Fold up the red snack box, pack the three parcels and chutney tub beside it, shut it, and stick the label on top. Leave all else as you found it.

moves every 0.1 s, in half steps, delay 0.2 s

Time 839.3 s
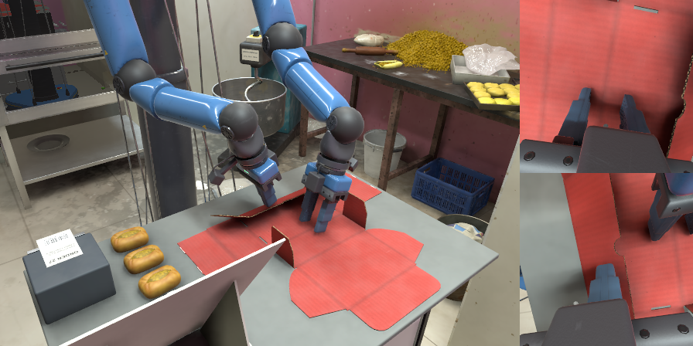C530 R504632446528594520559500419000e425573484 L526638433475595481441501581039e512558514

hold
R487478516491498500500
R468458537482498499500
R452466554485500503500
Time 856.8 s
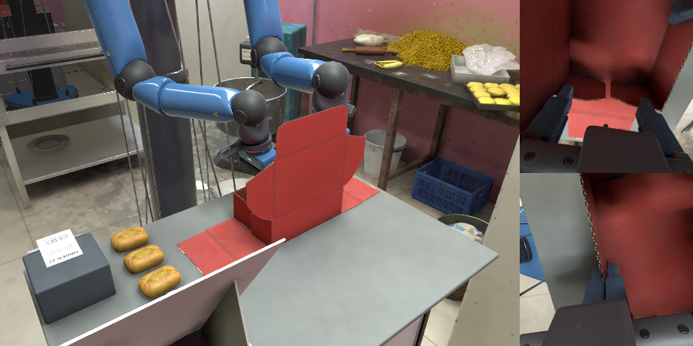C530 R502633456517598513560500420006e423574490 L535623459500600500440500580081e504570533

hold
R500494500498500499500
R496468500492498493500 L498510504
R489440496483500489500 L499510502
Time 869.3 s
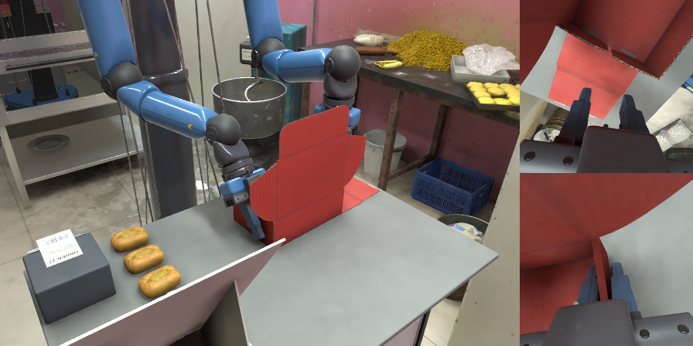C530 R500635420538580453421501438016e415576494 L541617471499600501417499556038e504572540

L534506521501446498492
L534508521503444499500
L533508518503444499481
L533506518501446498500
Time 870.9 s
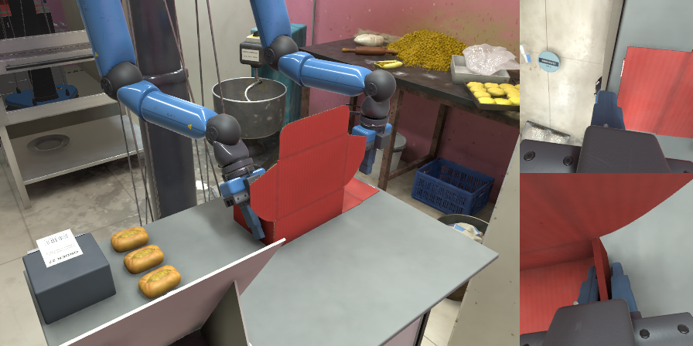C530 R500635420538580453421501439016e415576494 L567635486499600501419500442000e512571543

hold
L505502496
L506504494
hold
hold
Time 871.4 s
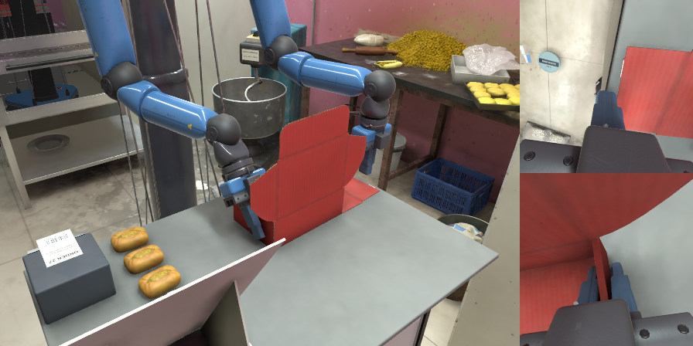C530 R500635420538580453421501439016e415576493 L567635486499600501419500442000e512571542

L504504497
L504516497
L504528497
L502528496
L501520494
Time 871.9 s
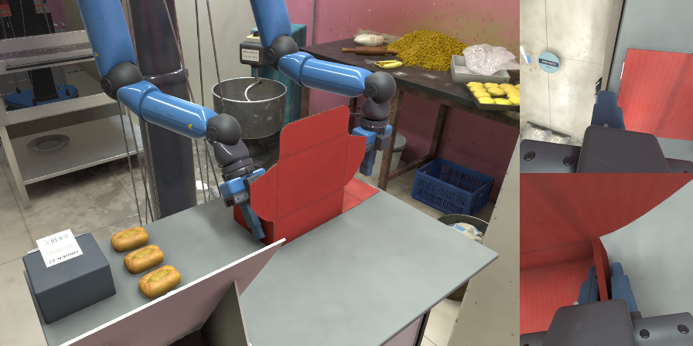C530 R500635420538580453421501439016e415576493 L567636486499600501419500442000e513571542

L496510491
L491506488
hold
L498504495
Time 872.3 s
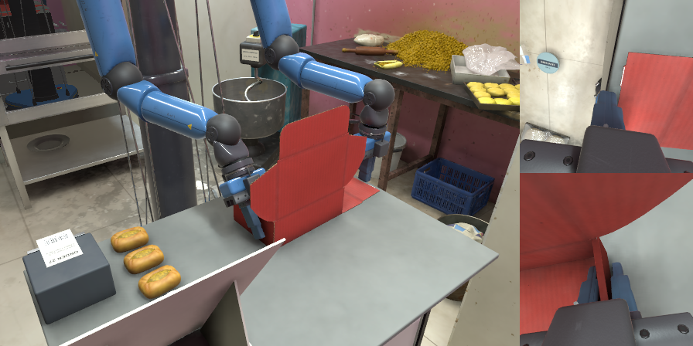C530 R500635420538579453421501439016e415576493 L567640485499600501419500442000e513571542

R502518496 L498498495495500497500
L498488495487500491500
L497478494478498486500
L493474492473494483500
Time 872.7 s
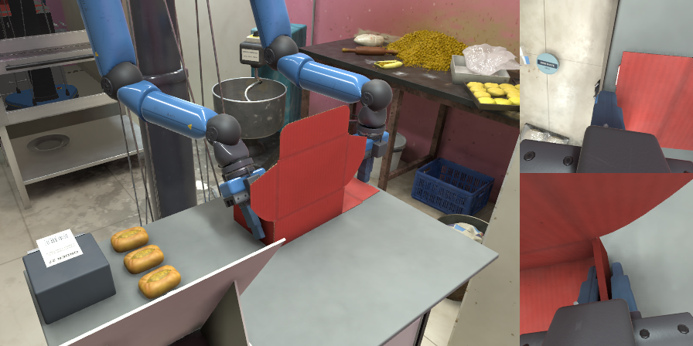C530 R500635420538579453421501438016e414576494 L566640485501600500419501441000e511572542

L490472490478488486500
L488472489486482492514
L492480489486492508500
L496488491483504523527
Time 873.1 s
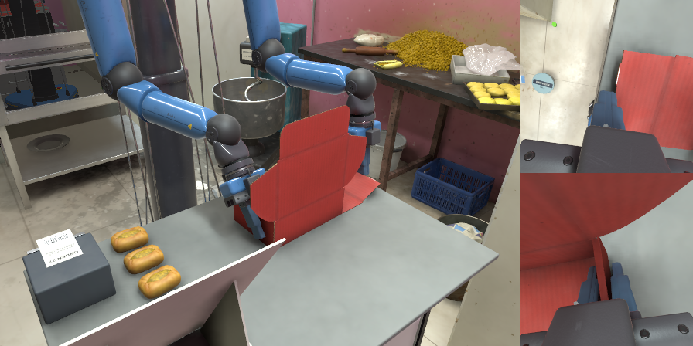C530 R501635420538579453421501438016e415576493 L565634484513598484422500437000e503575552

L498492492480508528500
L492494489479506530531
L486498483481504531500
L487492482479502530516
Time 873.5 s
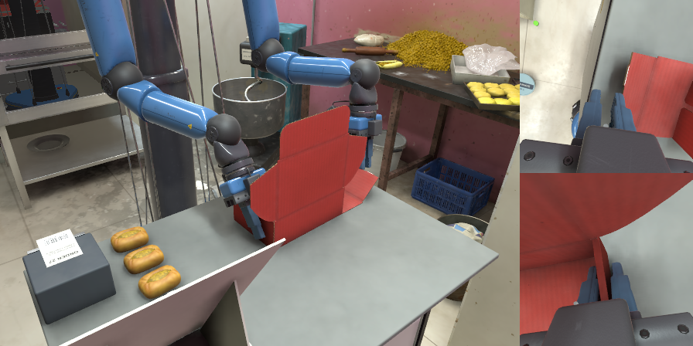C530 R501635420538579453421501438016e415576493 L564629483502596472424484437024e504575553

L485486478479500530500
L480482475482502529516
L472482468482502529500
L465488460481502531508
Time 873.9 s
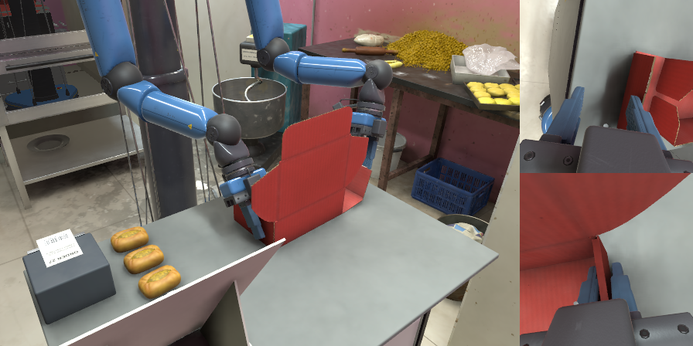C530 R500635420538579452421501439016e415576493 L560627480481589458429458443055e508574552

L459498454482502529500
L456504451483502527490
L455512450486502522500
L457512449491502516475
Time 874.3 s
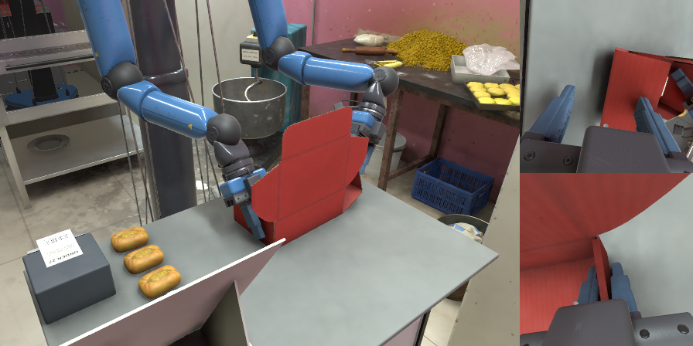C530 R501635420538579452421501439016e415576493 L552624472461576447440436452076e511573550

L462496454503504504500
L465482460513504489494
L467484466519500478500
L472492473518498476500
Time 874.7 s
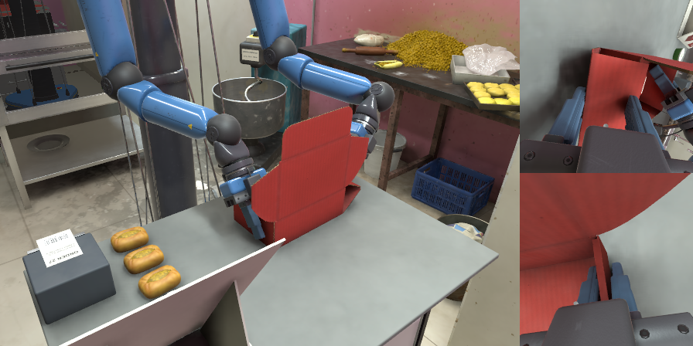C530 R501635420538579452421501439016e415576493 L543626463452567443448426457051e511573547

L486498483510498485500
hold
L504502497500500500500
hold
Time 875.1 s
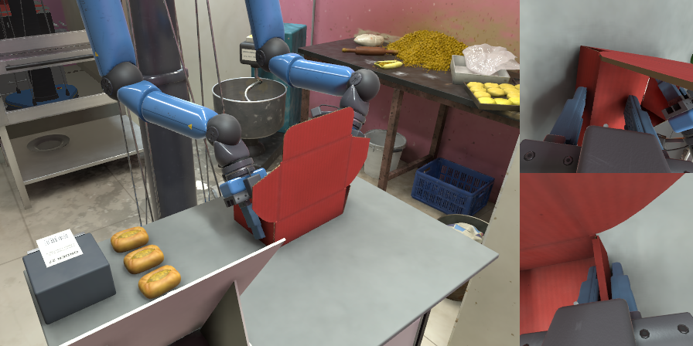C530 R501635420538579452421501439016e415576493 L536622457464580453437441449049e507573545

hold
L496506491509500487500
L491510484518500476497
L492512486521500470500
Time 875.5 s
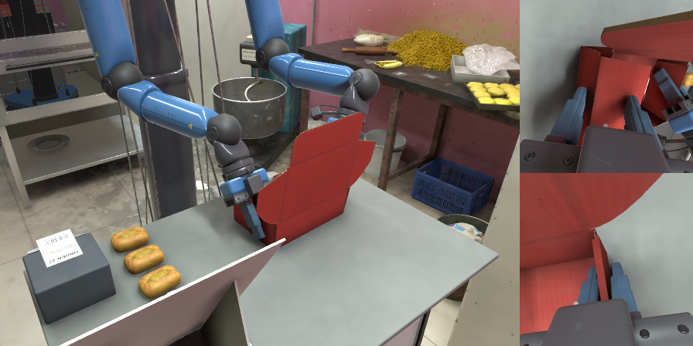C530 R501635420538579452421501439016e415576493 L536622457464580452437441449049e507573546

L498514492521500470500
L502516496521498470495
L504516497521498470494
L504520497523500471500
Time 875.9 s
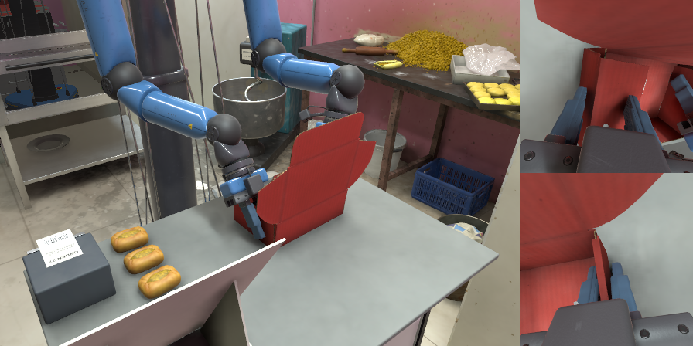C530 R501635420538579452421501439016e415576493 L534624455479591463428460443049e504573543

L504520497522500473500
L502512496514500483500
hold
L503504499
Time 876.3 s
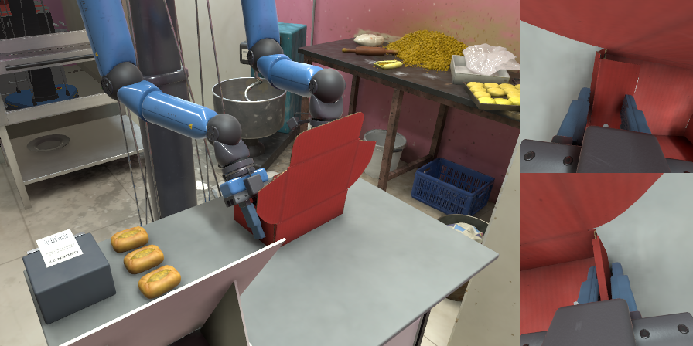C530 R501635420538579452421501439016e415576493 L534627455503598480422490438041e501573539

hold
hold
hold
R503510495
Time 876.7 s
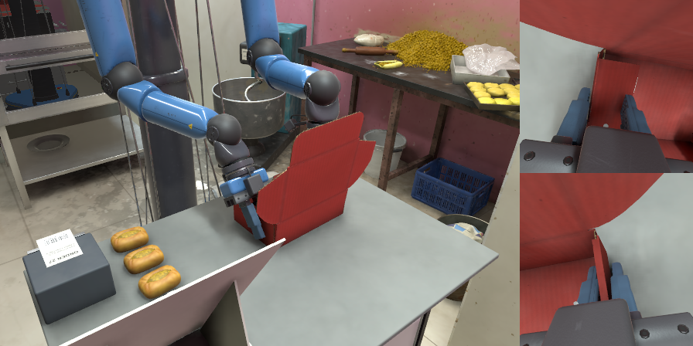C530 R501635420538579452421501439016e415576493 L534628455506598482422493438041e501573539

R507502492496500498500
R508494490496498498500
R508488490
R506490494498498499500
L500500500
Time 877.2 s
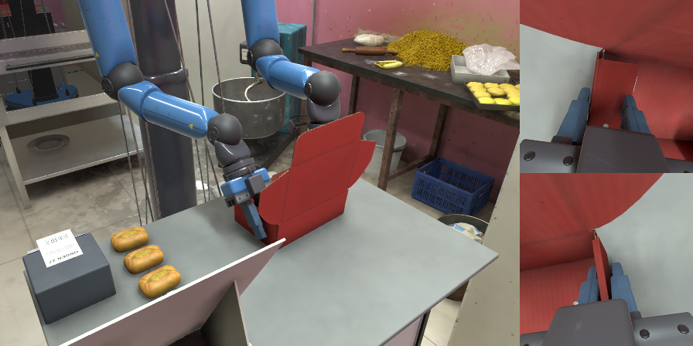C530 R501635419538579452422501438016e415576493 L535628454505598482422493438041e501573539

R497498501
R497498501498500499484
hold
hold
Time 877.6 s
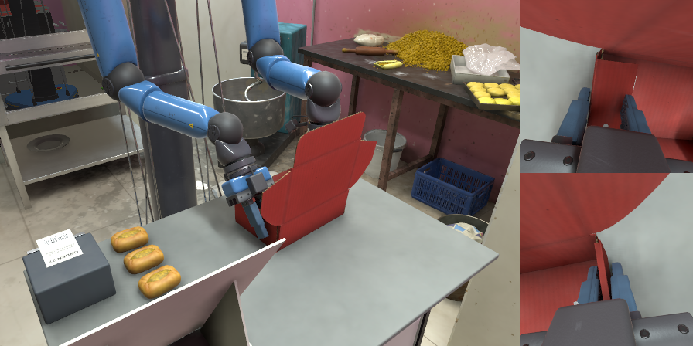C530 R502633418539579452422500437016e415576493 L535628454505598482422493438041e501573539

hold
L500500500500500500497
L500500500500500500509
hold
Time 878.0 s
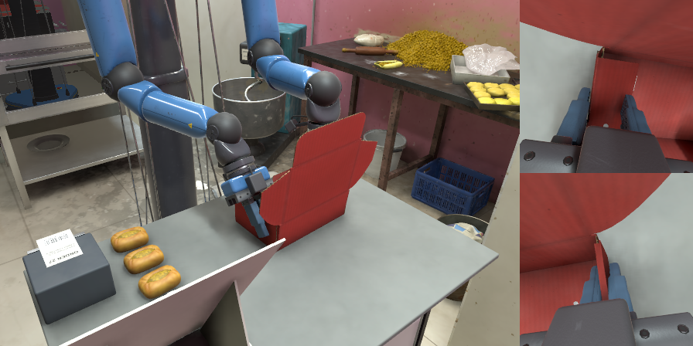C530 R502633418539578452422500437010e415576493 L535628454505598482422493438041e501572539

hold
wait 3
R500512500502502501505
R500524500
R497534501 L500502500
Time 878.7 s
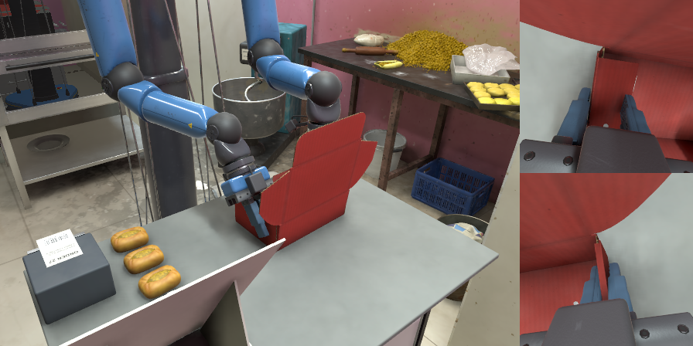C530 R502633418539578452422500437010e415576493 L535628454505598482422493438040e501572539

R497542501
R498540499501500503505
R499538497
R499536497498502499500
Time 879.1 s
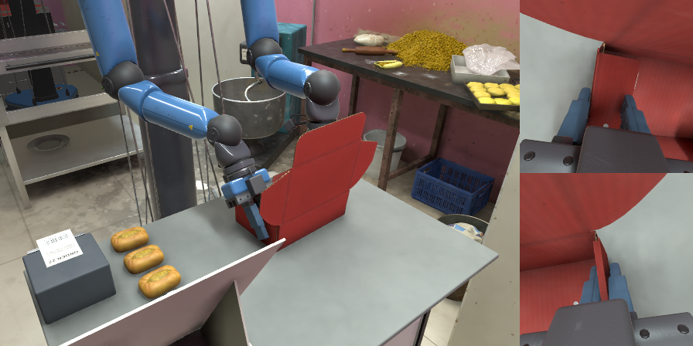C530 R502634418539579452422501437011e416576492 L534628455506598482422493438040e501572539

hold
hold
hold
hold
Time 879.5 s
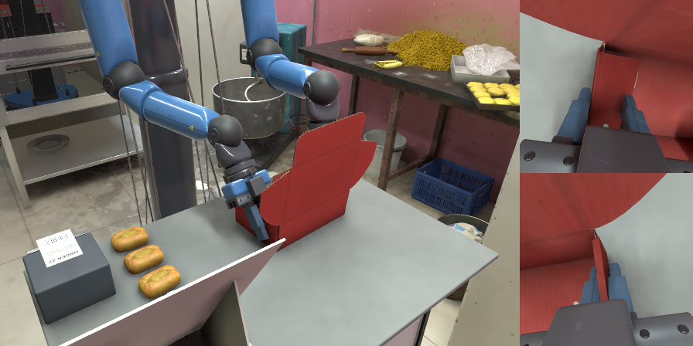C530 R502635418538580453422500437011e416576492 L534628455506598482422493438040e501572539

hold
hold
hold
hold
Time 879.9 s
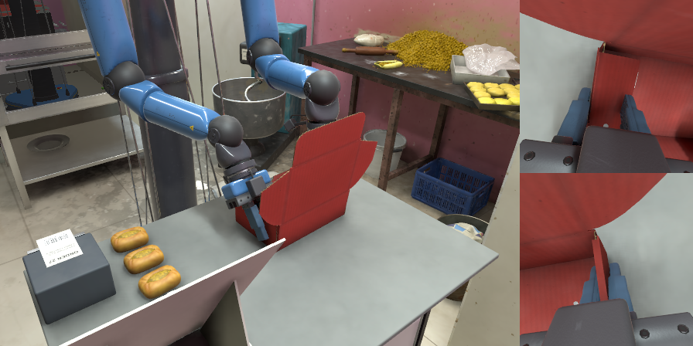C530 R502635418538580453422500437011e416576492 L534628455505598482422493438040e501572539

hold
hold
hold
hold
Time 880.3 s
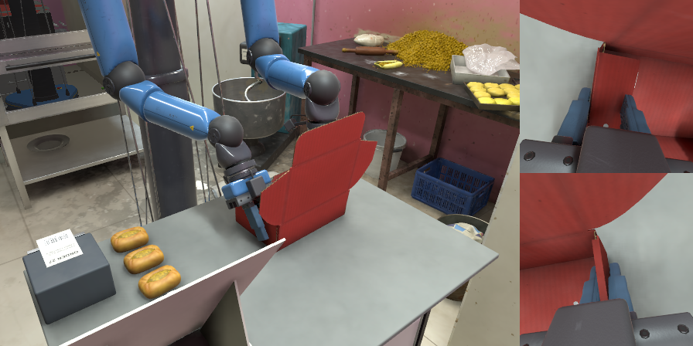C530 R502635418538580453422500437011e417576492 L534628455505598482422493438040e501572539

hold
hold
hold
hold
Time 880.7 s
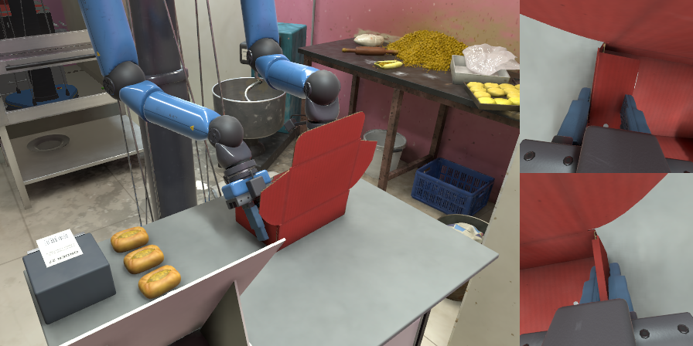C530 R502636419538580453422500437011e417576492 L534628455505598482422493438040e501572539

hold
hold
hold
hold
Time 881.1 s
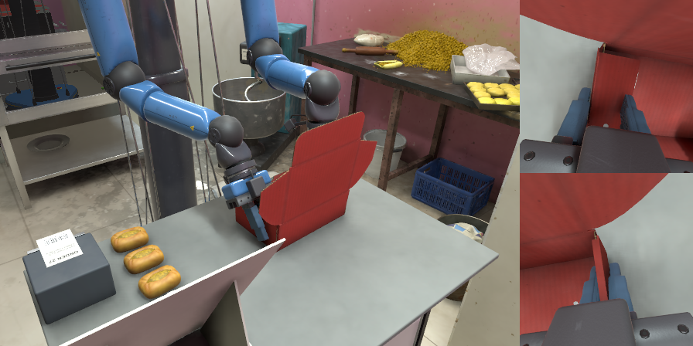C530 R502636419538580453422500437011e417576492 L534628455505598482422493438040e501572539

hold
R500532496495502497510
R500532496495502497505
hold
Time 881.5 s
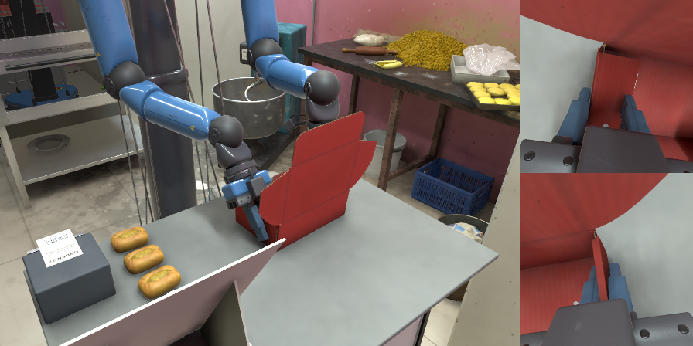C530 R502636419538580454422500437011e417576492 L534628455505598482422493438040e501572539

hold
hold
hold
hold
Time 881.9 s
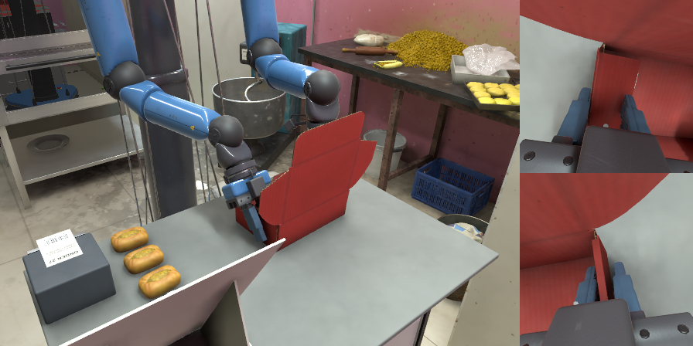C530 R502636419537580454422500437017e417576492 L534628455506598482422493438040e501572539

hold
R500520496
R500510496
R500500496
R502492496
R502492496496500495500 L500500500
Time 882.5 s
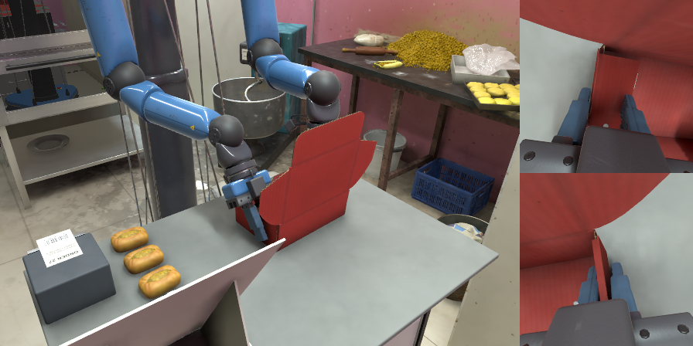C530 R502636419537581454422500437016e416576492 L534628455505598482422493438040e501573539

hold
hold
hold
hold
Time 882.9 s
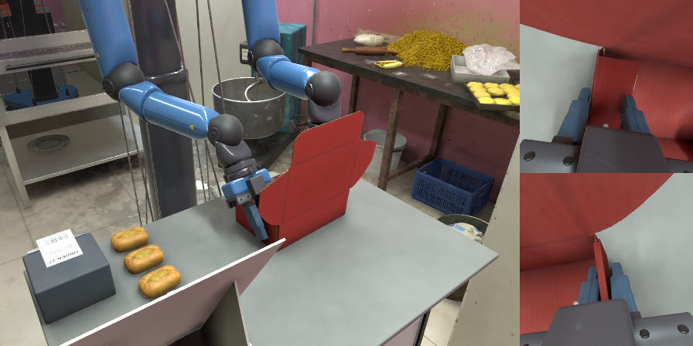C530 R502634418539579452422500437016e415576493 L535628454505598482422493438040e501573539

hold
R499510502 L511508497498498487490
R499516502 L522516494493496476490
R499514502 L523516492485498473485
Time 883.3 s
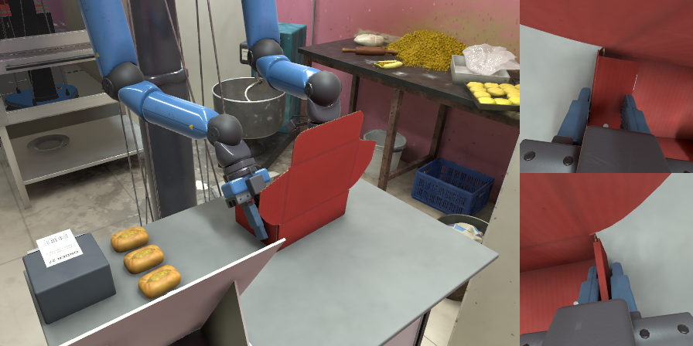C530 R502634418539579452422500438016e415576493 L535628454507598482422494438040e501573539

R497514501 L522512489477498476485
L523510488474500477500
L520512488472500476496
L519512490471500477500
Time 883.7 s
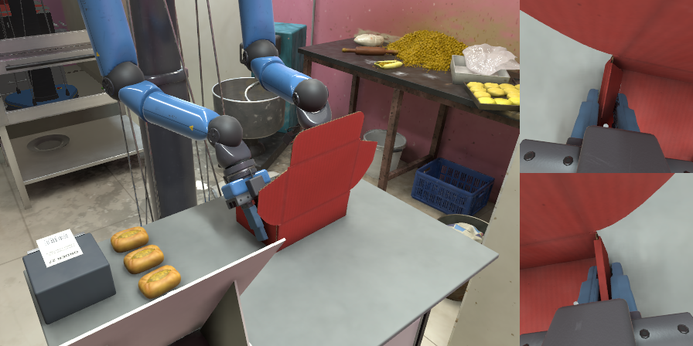C530 R502635418539579452422501438016e416576492 L539631453523593472423500436022e498574544

L516510491475500479500
L510506494484500487500
L505504498494500494500
hold
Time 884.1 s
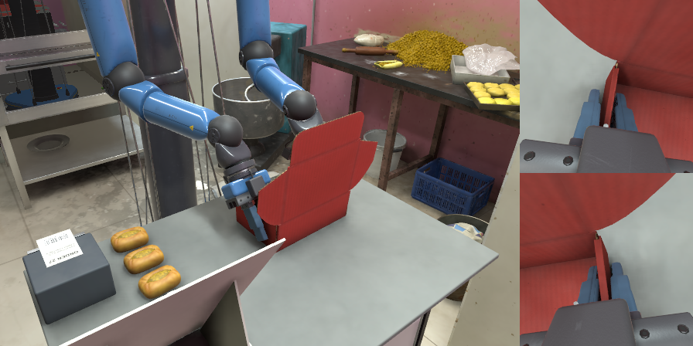C530 R502635418538579453422501437016e416576492 L542633450538580453423500437019e495576552

hold
L503502499500500500482
hold
hold
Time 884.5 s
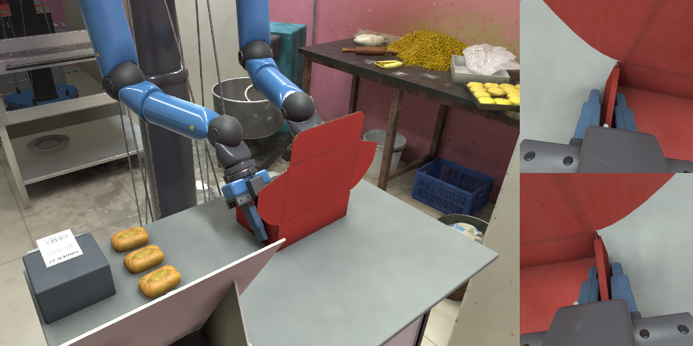C530 R502635418538579453422501437016e416576492 L543633450539579452422500437019e494576553

hold
hold
hold
hold
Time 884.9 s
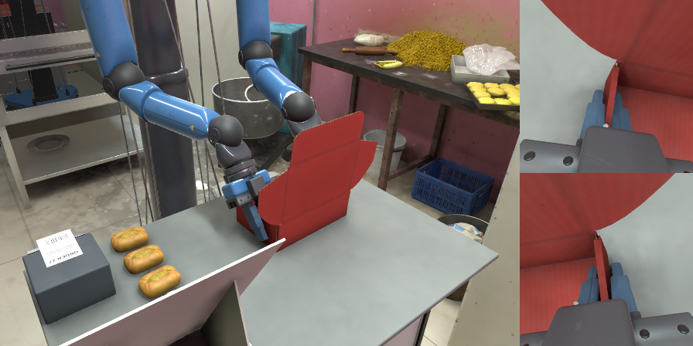C530 R502635418538580453422501438016e416576492 L543633450538579452422500437010e494576553

hold
hold
hold
L503512499500498500506
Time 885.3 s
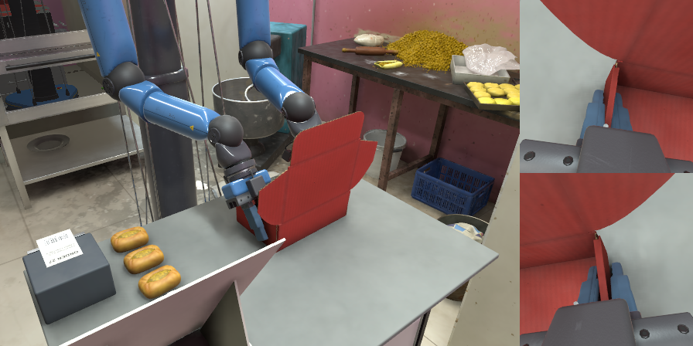C530 R502635418538579453422500438016e416576492 L543633450539579452422500437010e494576553

L503524499
L503534499
L503542499
L503544499
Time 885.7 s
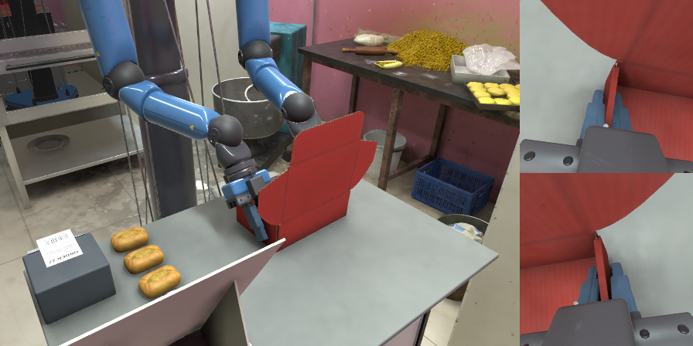C530 R502635418538579453422501437016e416576492 L543633450539578451422500437010e494576553

L503542499500496500506
hold
L505538498
hold
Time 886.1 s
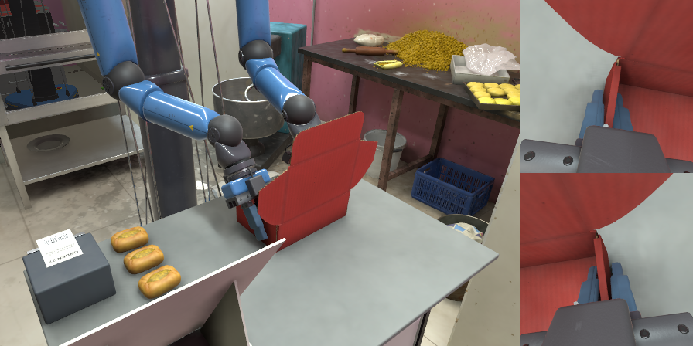C530 R502635419539579453422501437016e416576492 L542635450538580453422499437011e495576552

L505536498497498496500
hold
hold
R499512497498500499503 L505536498496498495510
L505536498496498495507
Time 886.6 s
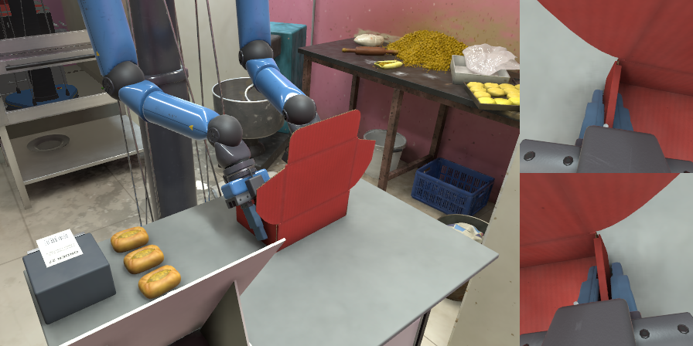C530 R502635419539579453422501438016e416576492 L542635450537580453422500437011e495576552

hold
hold
hold
hold
hold
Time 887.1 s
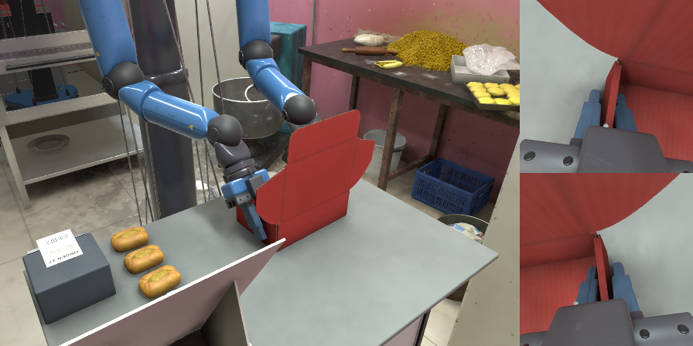C530 R502635419538579452422500438019e416576492 L542635450537580453422499437018e495576552

hold
R502512496498500499515 L506530497497498494516
R503502495498502499500 L506512497497500494500
R505488496500502500518 L505486498496502495519
R495462509504502502500 L491448516500502500500
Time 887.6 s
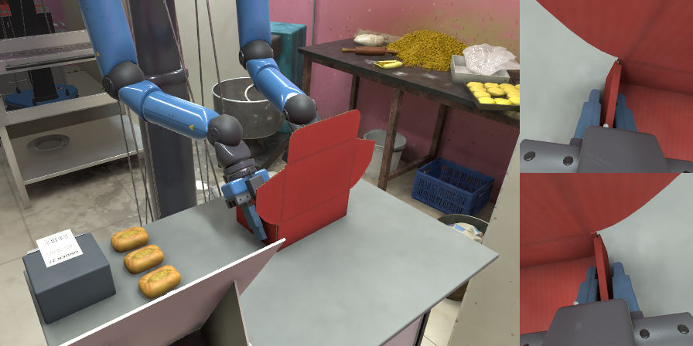C530 R502635419538579452422500438019e416576492 L542635451536581454422499438018e495576551

R479436525506500506510 L473410536506500506506
R462414541510500510500 L469398547509494516500
R449406538514500512511 L482402545508486527500
R429438497515500510500 L504424530502480538500
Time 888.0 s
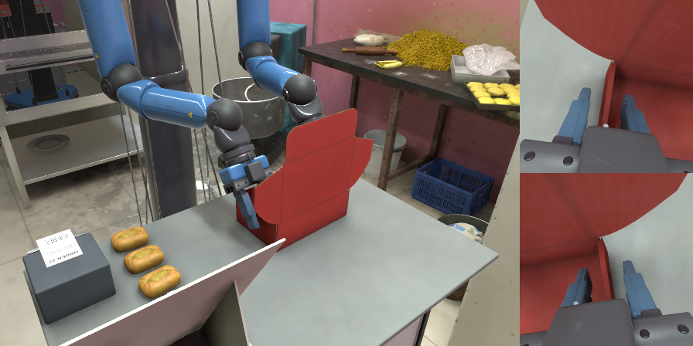C530 R499625421535582455421500438041e414576494 L539622455533584457422499438039e493577556

R412480449515500510511 L525446512498474545500
R403504424512500511500 L537458502497472546500
R403508419510500510512 L538462498497470546500
R402508421511500509500 L534462500497470546500
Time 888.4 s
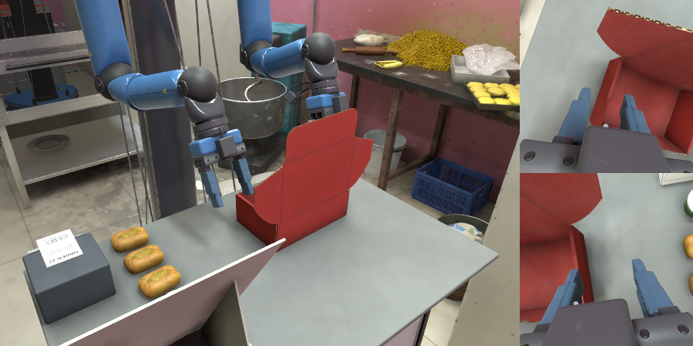C530 R482614419528589464421500438063e410577495 L541607461514591461436478426039e496576553

R400506424511500509510 L529462502495470545500
R402508430509502509500 L521466500498472545500
R410512435509502509503 L515472494501472544500
R439534450506500506500 L510476490503472545500
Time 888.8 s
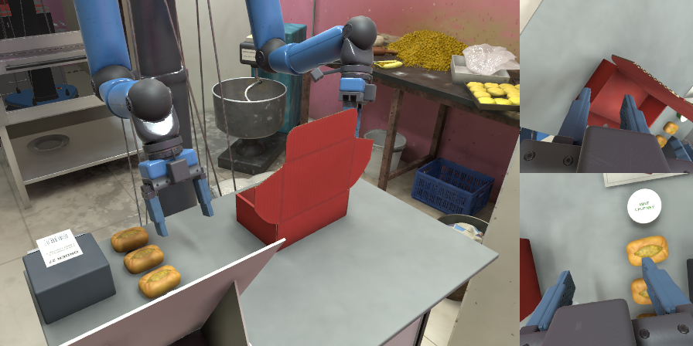C530 R461616401523593472421501438085e411576489 L549599461491591459466459416039e506573544

R466552470503500504500 L506480485503472548497
R486538488 L504482484503472548500
L505480487504474546500
L505478487504474546500
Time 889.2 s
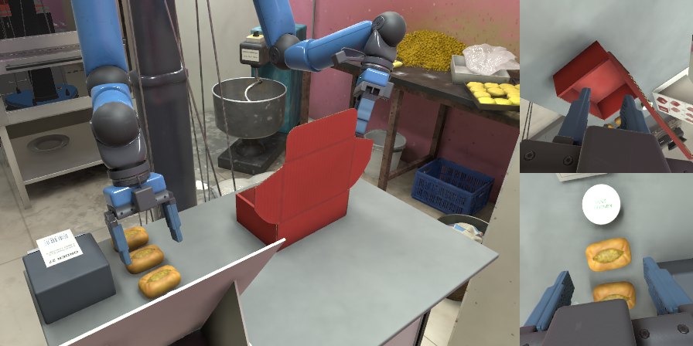C530 R450622393520595476421501438088e410575482 L550594459471586457496455411039e515570539

L503478486505476549500
R499500502 L503478486506478547500
L504478484508480548500
L507478483508480548500
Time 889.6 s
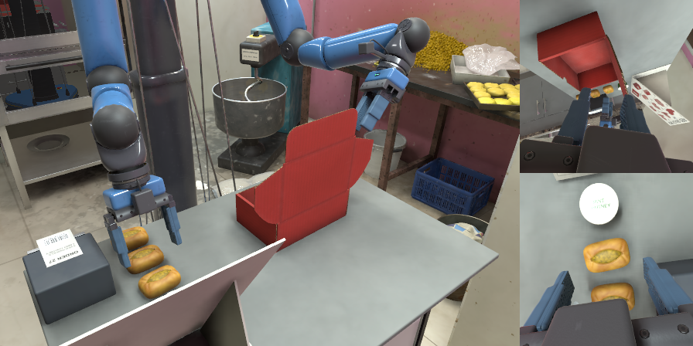C530 R449624392519595475421500438088e410575482 L551589456451573453529463412039e523566535

L507478483508480548500
L508476486510480549500
L508476486509482546500
L505486491505488528500
